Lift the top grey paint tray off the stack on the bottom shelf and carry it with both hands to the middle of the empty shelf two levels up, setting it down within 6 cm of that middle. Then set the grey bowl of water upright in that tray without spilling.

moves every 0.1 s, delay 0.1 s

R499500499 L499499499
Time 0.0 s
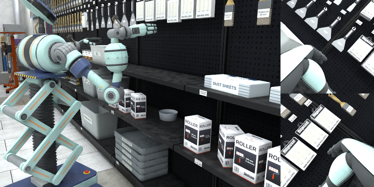C512 R501488634532497595594488468096t515488623i521606624m504606625r487607622e456575594 L416509738599503486486528405096t515512623i521394624m504394625r487393622e328584744

R498502500499499500500t500503501i500497501m500496500r500496500 L500501498t500497501i500503501m500504500r500504500
R497506502498498500500t500507501i500493501m500493500r500493500 L502503498500501501500t500493501i500507501m500507500r500507500
R495514506496495501500t500510501i500490501m500490500r500490500 L505508498501503503500t500490501i500510501m500510500r500510500
R493523511493492501500t500511500i500490500m500489500r500490500 L508514498501505504500t500489500i500510500m500511500r500510500
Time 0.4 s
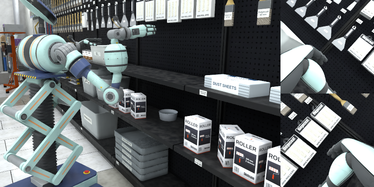C512 R500490635530499595595487470092t515493624i521600626m504601625r488601622e456576594 L417510737599504485484528405092t515507624i521400626m504399625r488399622e328584744

R491532515490490501500t500510500i500490500m500489500r500490500 L510520497501506505500t500490500i500510500m500511500r500511500
R488537517489488501500t500510500i500490500m500489500r500490500 L511523496502507506500t500490500i500510500m500511500r500511500
R486540517488487501500t500511500i500490500m500489500r500489500 L510525496503508506500t500489500i500510500m500511500r500511500e479499508
R484541515488487500500t500511500i500490500m500489500r500489500 L509526496503509506500t500489500i500510500m500511500r500511500
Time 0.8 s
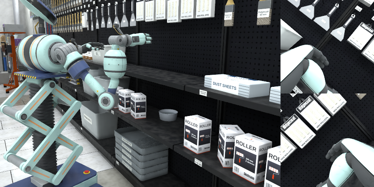C512 R495505643514513598598486487066t515506624i521587626m504587625r488588622e449583594 L422520736596513476473529408066t515494624i521413626m504413625r488413622e323585745

R482542514488486499500t500511500i500489500m500489500r500489500 L507527495502509506500t500489500i500511500m500511500r500511500
R480543513488486499500t500503500i500498500m500499500r500494500 L506527494503508506500t500497500i500502500m500501500r500506500
R478543511488486499500t501517498i500491499m500496499r500495500 L504527494504508506500t501484498i500509499m500504499r500505500
R477542509488486499500t500499500i500497500m500497500r500498500 L502527494504509506500t500501500i500503500m500503500r500502500
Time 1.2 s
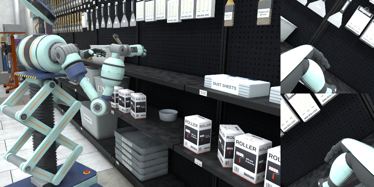C512 R487525649495531595598484510046t515517624i521577626m504578625r488576622e439591592 L425533734591522465459530414046t515483624i521423626m504422625r488424622e314585747

R477542507489486498500t500501500i500497500m500495500r500498500 L500528493504509506500t500499500i500503500r500502500e480491510
R476542506490486497500t500505500i500496500m500498500 L499529493504508505500t500495500i500504500e481491510
R475542505490487496500t501521496i500489498m500496499r500499500 L497529493505508505500t501479496i500511498m500504499e481491509
R476541504491487496500t500502500i500499500m500499500 L496529494505508505500t500498500i500501500m500501500e482490509
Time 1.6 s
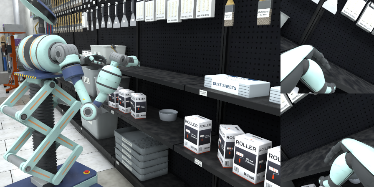C512 R476544653478546586593484532033t515524624i521571625m504573625r488574622e426598589 L425546731584532455446531421033t516476624i521429625m504426625r488426622e305583750

R476540502491487496500t499492501i500505501m500501501 L494529494505508505500t499508501i500495500
R475541502492487495500i500507501m500502501e473508498 L492531494506508505500i500493501
R474541502492488494500m500501500e472508500 L491532494507508504500m500499500
R474541502493488493500 L490533495507508503500t500502500
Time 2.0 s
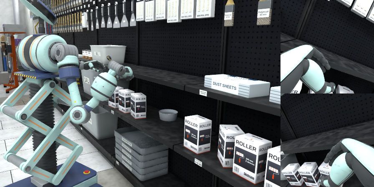C512 R465563654467558574584482551036t515522624i521573626m504573626r488574622e412602587 L422559729575542449435533431036t515479624i521427625m504427625r488426622e296579753

R475541502494488492500 L488534496508508503500
R476541503494489491500e471499488 L487535496509508503500
R477542505495490489500e472495480 L487537498510508503500
R479542508496491488500e476489473 L487539501510507502500
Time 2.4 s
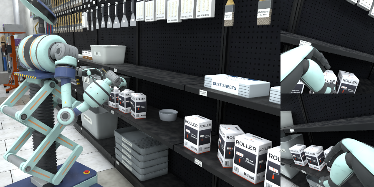C512 R454582656464569562572478566038t514521624i521573625m504573625r488574622e396604583 L417575728567552446426537444038t515479624i521427625m504427625r488426622e288575755

R482541511497493487500e482487473 L487540504511506502500
R486540513498495485500e486488479 L489541507513505502500
R491538515499497484500e489494490 L492542511514504501500
R496535518500499483500e495498497 L494540514514503500500
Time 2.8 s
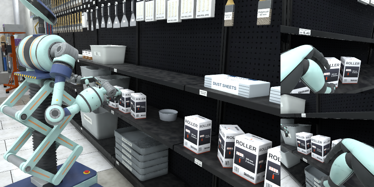C512 R448601661474579556560468573038t514521624i521573625m504573625r488574622e383598571 L412594731561563451421544458038t515479624i521427625m504427625r488426622e282571757

R501531520501502483500e501499498 L497539517513502500500
R505525520501504484500e505502502 L501535519513501500500
R508519519501505485500e505506509 L504530520512500500500
R509515517501505487500e507508512 L505526518510499500500
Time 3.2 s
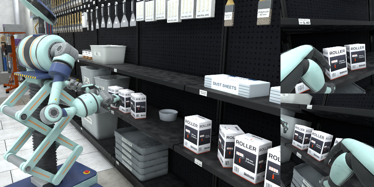C512 R449614670495582556552454572038t514521624i521573625m504573625r488574622e380596568 L411610740560571463420552470038t515479624i521427625m504427625r488426622e283571757

R508510512501504490500e507508512 L505518514507499499500
R506506508501503494500e505508513 L503511509505499499500
R503502504501502497500 L501505504503500500500
R501500501
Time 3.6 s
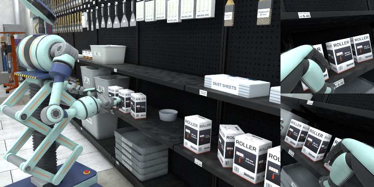C512 R453618675509582557550447569038t514521624i521573625m504573625r488574622e380597570 L413618746561574471421555474038t515479624i521427625m504427625r488426622e286574756

hold
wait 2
L500499499
hold
R499499498
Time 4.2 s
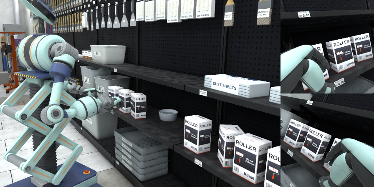C512 R453618675509581557550446568038t514521624i521573625m504573625r488574622e380597571 L413618746560574471420555475038t515479624i521427625m504427625r488426622e286573756

hold
hold
hold
R499501498 L499501498
R499505498e504510507 L499504498e506505502
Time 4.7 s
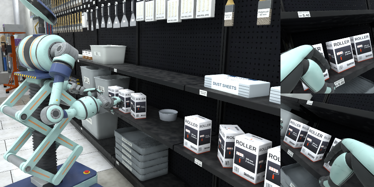C512 R453618675509581557550446568038t514521624i521573625m504573625r488574622e380597571 L414618746560574471420555474038t515479624i521427625m504427625r488426622e286573756

R499510499e504516508 L499509499e506510502
R500515500e505522508 L499514499e507515503
R500518500e505524507 L499517499e507517503
R500522499e505525506 L499523498e508520502
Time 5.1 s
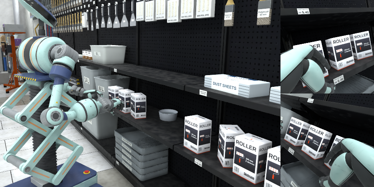C512 R453622675509581557550446568038t514521624i521573625m504573625r488574622e380601571 L413622746561574471421555474038t515479624i521427625m504427625r488426622e286578756

R499524499e505524506 L500524498e509520502
R499524499e505524506 L500523498e509519503
R500522499e504525506 L499521498e508518503
R500520499e504525507 L499520498e507519503
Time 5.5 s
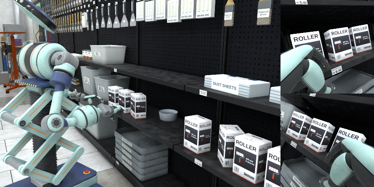C512 R453633675509581557550446568038t514521624i521573625m504573625r488574622e380610571 L414633746561574471421555474038t515479624i521427625m504427625r488426622e287588755

R500518499e504525507 L499518498e507518504
R499520499e504525506 L500518499e507518504
R499521499e504525506 L500520499e507519503
R499521499e503525506 L499520499e506520503
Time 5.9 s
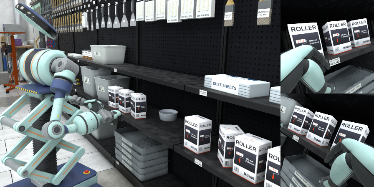C512 R453642675510581557550446568038t514521624i521573625m504573625r488574622e380619571 L413642746561574471421555474038t515479624i521427625m504427625r488426622e287596755

R500520499e504525506 L499520498e506520502
R500519499e504525506 L499518499e506519503
R500520499e503525506 L500520499e506520503
R499521499e503525506 L500521499e507521502
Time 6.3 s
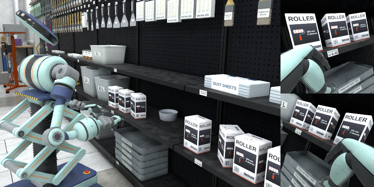C512 R453651675510581557550446568038t514521624i521573625m504573625r488574622e380628571 L413651746561574471421555474038t515479624i521427625m504427625r488426622e287605756

R499521499e503525506 L499520498e506521502
R500521499e503525506 L499520499e505521502
R500520499e504525506 L499519499e506520502
R500520499e504524505 L500519499e506520502
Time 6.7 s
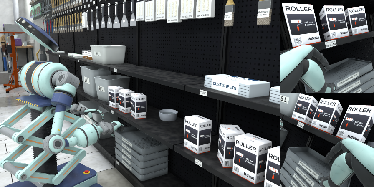C512 R453660675509581557550446568038t514521624i521573625m504573625r488574622e380638571 L413660746561574471420555474038t515479624i521427625m504427625r488426622e287615756

R499520499e503524505 L499520499e506520502
R499519499e503524506 L499519499e505520501
R499519499e503524506 L499519499e505520501
R500518499e503524506 L500518499e505520502
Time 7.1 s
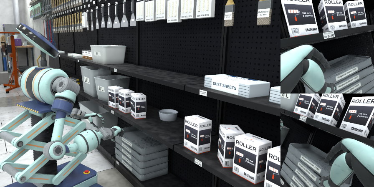C512 R453669675509581557550446568038t514521624i521573625m504573625r488574622e380647571 L413669746560574471420555474038t515479624i521427625m504427625r488426622e287623756

R500515500e503524506 L500515499e505518503
R500510500e503520506 L499510499e504514503
R500506499e503512505 L499505500e504508502
Re503505505
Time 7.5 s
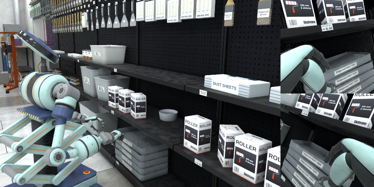C512 R453676675509581557550446568038t514521624i521573625m504573625r488574622e380655571 L413676746560574471420555474038t515479624i521427625m504427625r488426622e287631756

L500500499
hold
hold
hold
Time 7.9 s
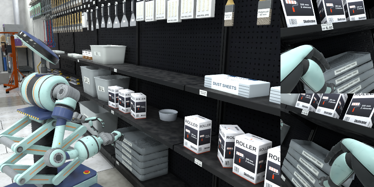C512 R453676675509581557550446568038t514521624i521573625m504573625r488574622e380656571 L414676746560574471420555474038t515479624i521427625m504427625r488426622e287631756

R504501502 L503501501
R510502505 L509502505500499500500
R519503510 L517503510
R527505514 L525504513
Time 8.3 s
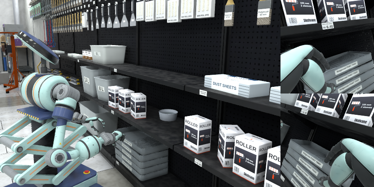C512 R455677676509581557550446568038t514521624i521573625m504573625r488574622e382657573 L415677748561574471421555474038t515479624i521427625m504427625r488426622e289632757

R534506517500499500500 L531505517501499500500
R539507519 L534506520
R540507519500499499500 L535507521500499500500
R539506520e541504527 L536507521500498500500e548495500
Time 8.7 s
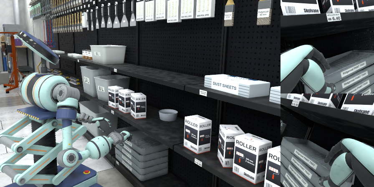C512 R469679683509581557549446569038t514521624i521573625m504573625r488574622e397660580 L428679755561574472421555473038t515479624i521427625m504427625r488426622e303630760

R536506518500499500500e536503527 L532506518e545497496
R530505515 L527505515
R522503511 L520503511
R514501507 L512502506501499500500
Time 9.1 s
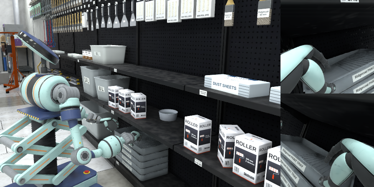C512 R485682691508582557548446570038t514521624i521573625m504573625r488574622e412661589 L442682764561574472421555472038t515479624i521427625m504427625r488426622e320627759

R506500503 L504500502
L500499500
hold
hold
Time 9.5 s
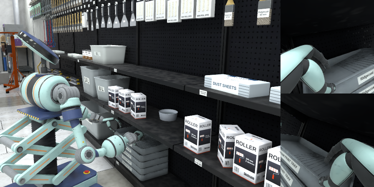C512 R489683694508582557548446570038t514521624i521573625m504573625r488574622e416661591 L446683766562574474421555472038t515479624i521427625m504427625r488426622e324627759

hold
hold
L498498497
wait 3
R500502500 L499502499
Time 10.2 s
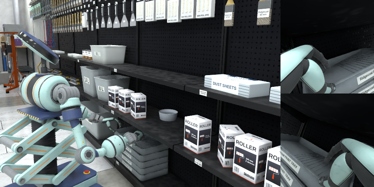C512 R489683693508582557548446570038t514521624i521573625m504573625r488574622e416661591 L445683765562574474421555472038t515479624i521427625m504427625r488426622e324627759

R500504500 L500506499
R500508500 L500511498
R500510500 L500514498
R500512500 L499515499
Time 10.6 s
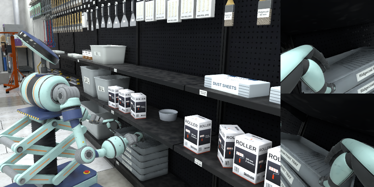C512 R489686694508582557548446570038t514521624i521573625m504573625r488574622e416661591 L446686765562574473421555472038t515479624i521427625m504427625r488426622e325628757

R501512500 L500515499
R501512500 L500515498
R500511501 L499515498
R500508500501499500500 L499511498
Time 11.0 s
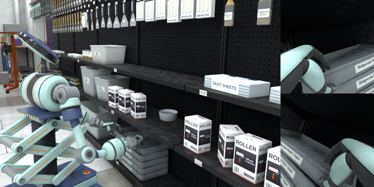C512 R489691694508582557548446570038t514521624i521573625m504573625r488574622e416661592 L446694765562574473421555472038t515479624i521427625m504427625r488426622e329631754

R500505500 L499506499
R500502500 L499502498
L499500498
L499499499
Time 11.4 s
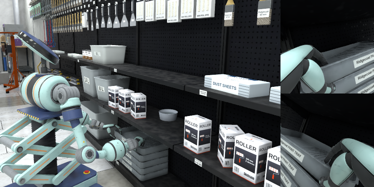C512 R489693694507581558547446570038t514521624i521573625m504573625r488574622e416661593 L446697765561574473421555472038t515479624i521427625m504427625r488426622e331633752

Rt501503500i500498500m500498500r500498500 Lt500498500i500502500m500501500r500502500
Rt501506500i500495500m500495500r500495500 Lt500495500i500505500m500505500r500505500
Ri500495500r500495500 Li500505500r500505500
Rt500505500i500495500m500495500r500495500 Lt500496500i500505500m500505500r500505500
Rt500504500i500495500m500495500r500495500 Lt500496500i500505500m500505500r500505500
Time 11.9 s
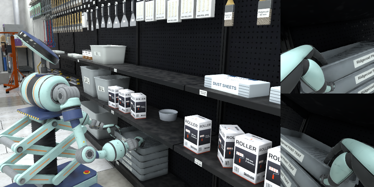C512 R489693694507581558547446570028t515526624i521568625m504569625r488569622e416661593 L446697765561574474421555472029t515475624i521432625m504431625r488431622e331633752

Rt500504500i500495500m500495500r500495500 Lt500496500i500505500m500505500r500505500
Rt500504500i500495500m500495500r500495500 Lt500496500i500505500m500505500r500505500
Rt500504500i500495500m500495500r500495500 Lt500496500i500505500m500505500r500505500
Rt499504500i500495500m500495500r500495500 Lt500496500i500505500m500505500r500505500
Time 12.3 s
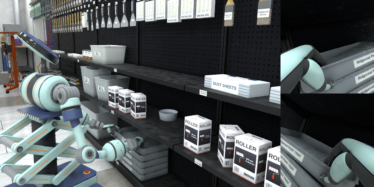C512 R489693694507581558547446570017t515531625i521562626m504562625r488563622e416661593 L446697765561574474421555472018t515471624i521438625m504437625r488437622e331633752

Rt499500500i500494500m500495500r500499500 Lt500496500i500505500m500505500r500505500
Ri500494500m500495500 Lt500496500i500506500m500505500r500505500
Ri500494500m500495500r500500499 Lt500496500i500506500m500505500r500505500
R499500499t501509498i500495498m500498499r500498499 Lt500501500i500501500m500505500r500505500
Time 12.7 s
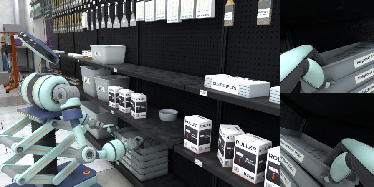C512 R490693694508581558547446570012t515530625i521557626m504557626r488561622e416661593 L446697765562574474421555472009t515467625i521443626m504444625r488444622e331633752

Rt501511497i500495497 Li500500499m500505500r500505500
Rt501513496i499494497m500497498r500499500 Lt501483495i499511496m500503498r500505500
Rt500512497i499493498m500495498r500499500 Lt503469487i499519492m500505496
Rt500513497i499492498 Lt504460479i498525488m501508494
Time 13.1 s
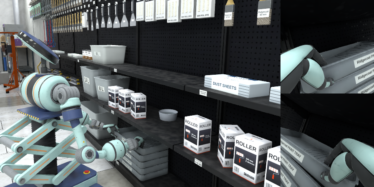C512 R489693694508581558547446570009t515533624i521556625m504557625r488560621e416661593 L446697765561574473421555472003t516465624i521445625m504449624r487449622e331633752

Rt500513496i500491497m500494498r500498499 Lr501507497
Rt501515496 Lm500504498r501507496
Lt503463480r501508496
Rt501517495i499490496m500494498 Li498523489
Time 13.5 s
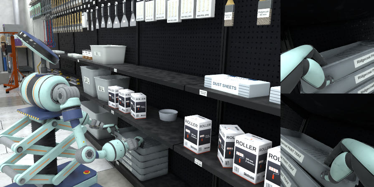C512 R489693694508581558547446570008t515533625i521555626m504556625r488559621e416661593 L446697765561575474421554472000t517464624i521446625m505452622r487450621e331633752

Rt501518494i499489496 Lr501505497
hold
R500498500t501519493i500488495m501493497 L499497499
R500492500t501520492i499487494m501492496e502493507 L499490499t502463481r501503499e508494494
R499483500t501522492i499486494r500499500e501484507 L499481499e508485494
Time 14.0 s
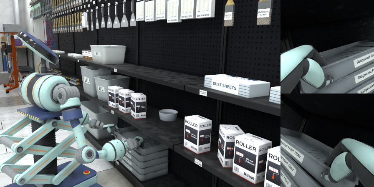C512 R489693694507581558547446570007t516534625i521555626m504556625r488559621e416661592 L446696765560575473421554472000t516463624i520446625m504452622r488453620e331632752

R499475500e502478505 L499474499t502463480m501505497r500501500e508480495
R499475499500500500500t501524491i500486494m500494498e504479504 L499475498e507480496
R500479499t501525490i499485494r500498500e504480505 L499478498e508482495
R500485499t501526489i499485493e503484506 L499484498500500497500e510487492
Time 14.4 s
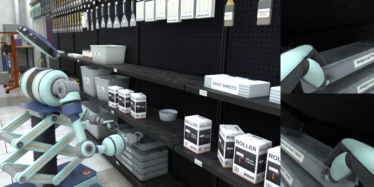C512 R489683694508581558547446570005t515534625i521555625m504554624r488559621e416653593 L446687765560575474421554472000t516463624i520446625m505452622r488453620e330624753

Re503492506 Le511496492
Rt502527488i500483492r501497499
Rt502528487m500494497
hold
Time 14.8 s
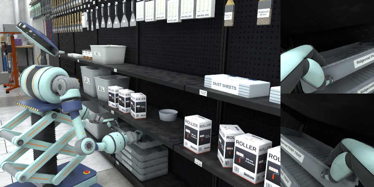C512 R490682694508581558547446570003t515536624i518554625m504554624r488558621e415649593 L446685765561574473421555472000t516463624i520446625m505452622r488453620e331620752

Rt502528487i503481491m500494497r500497499
R498498498 L497498499m500506496r500499501
R494497496t503529486i503479490m501493497r500497499 L493498497
R489497493t503530485 L487497494
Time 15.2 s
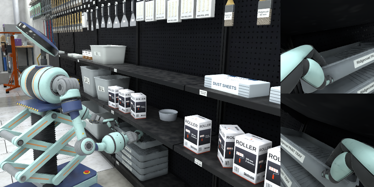C512 R489681694508581558547446570002t515537624i517554625m504553624r488557621e415649593 L446685765561574473421555472000t516463624i520446625m505452622r488453620e331621752

R481497490t503531485 L480496491
R472496486t502532483i500478489m500495498r500497499 L473496487
R464495482t502533483 L465496483499501498500
R459495479501499500500t501534482i499477488r500497499 L460496479
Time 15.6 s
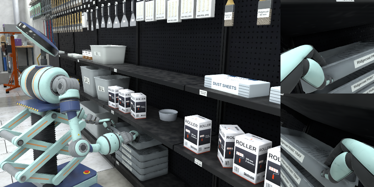C512 R479680689508582557547446570001t516537624i520555625m505552623r488557620e409649587 L437684760561575474421555472000t516463624i520446625m505452622r488453620e320623754

R456495477t502535481i499476488 L457496478500501498500
R455495477e465494479 L456496478
R455495477 L456496478500501498500
R456496478501499500500 L457496478
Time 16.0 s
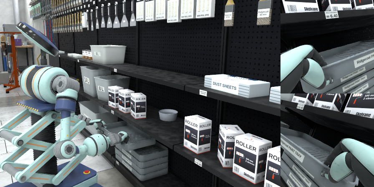C512 R461679680508581558547446570001t517537623i521555626m505551623r488556620e393647576 L418683751561575473421555473000t516463624i520446625m505452622r488453620e299626753

R458497478 L458497478499501498500
R460497478t500535481m500497499r500497499 L460497478
R461498479e476481480 L462498479m500507495r500498501
R462499478e479479480 L462498478
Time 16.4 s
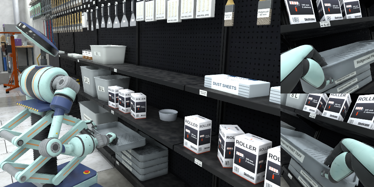C512 R443678670509581558547445570001t517537623i521555626m505551623r488556620e378639564 L401682742561574472421555474000t516463624i520446625m505452622r488453620e280627748

R463499478 L463499478
R463500478 L464499479
R464500478e488476481 L465499480
R466500480m500498500r500496499e479480490 L467499481
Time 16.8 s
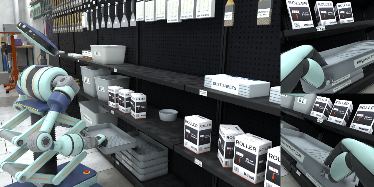C512 R427678661509581557547446570001t517537623i521555626m505551623r488556620e369627553 L385682733561575472420555474000t516463624i520446625m507452622r489453620e265626741

R473500484 L472499484t501464480m498509495r499497502
R479500487 L478499487500500498500
R485499490e492494499 L486499491
R491499494501498501500e504497495 L492499495
